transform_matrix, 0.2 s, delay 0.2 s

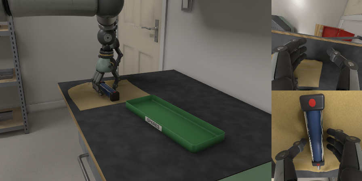R 527 -34 26, -1 1 -100, -100 1 1, 51, tips 0 -36 145, 23 33 146, 0 33 146, -23 33 147. L 661 200 73, 0 0 -100, 100 -1 0, 51, tips 0 36 145, 23 -34 146, 0 -33 147, -23 -34 146. Base. Camera 111 -976 407, 48 80 -35, 86 -51 2
right matrix: -0.013 -1.000 -0.015 0.527 -1.000 0.013 0.013 -0.034 -0.013 0.015 -1.000 0.026; gripper: 0.051; thumb: 0.000 -0.036 0.145; index: 0.023 0.033 0.146; middle: 0.000 0.033 0.146; ring: -0.023 0.033 0.147
left matrix: 0.008 1.000 0.004 0.661 1.000 -0.008 -0.002 0.200 -0.002 0.004 -1.000 0.073; gripper: 0.051; thumb: 0.000 0.036 0.145; index: 0.023 -0.034 0.146; middle: 0.000 -0.033 0.147; ring: -0.023 -0.034 0.146
base: 0.000 0.000 0.000

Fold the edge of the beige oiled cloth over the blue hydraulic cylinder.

right matrix: -0.013 -0.999 -0.035 0.556 -1.000 0.012 0.014 -0.051 -0.013 0.035 -0.999 0.067; gripper: 0.052; index: 0.023 0.034 0.146; middle: 0.000 0.034 0.146; ring: -0.023 0.034 0.147
left matrix: 0.010 0.998 -0.058 0.656 1.000 -0.010 0.000 0.109 -0.001 -0.058 -0.998 0.067; gripper: 0.052; index: 0.023 -0.034 0.147; middle: 0.000 -0.034 0.147
